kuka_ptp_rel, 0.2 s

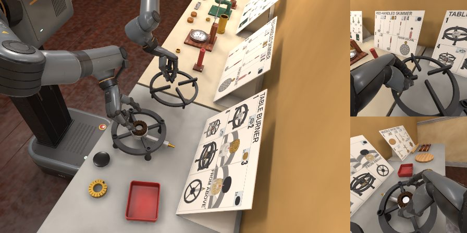R joints 86 58 -103 123 -138 96 17, 494 -192 895, 69 9 -72, 3 -100 -10, 46, tips 17 4 124, 27 89 125, 6 44 75, -13 40 67. L joints 79 54 -84 111 -140 71 -41, 562 35 917, 30 -44 -85, -76 -64 6, 0, tips 17 -38 123, 24 -56 125, 6 -54 125, -14 -43 55. Torso joints 645. Camera 675 -657 1571, -5 61 -79, 96 24 12

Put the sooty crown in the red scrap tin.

R: PTP_REL {A1 -2.19, A2 -1.68, A3 -1.14, A4 -3.24, A5 -2.38, A6 -1.89, A7 0.40}
L: PTP_REL {A1 -0.01, A2 0.14, A3 0.00, A4 0.17, A5 -0.03, A6 0.00, A7 0.06}
L: GRIP(0.0)
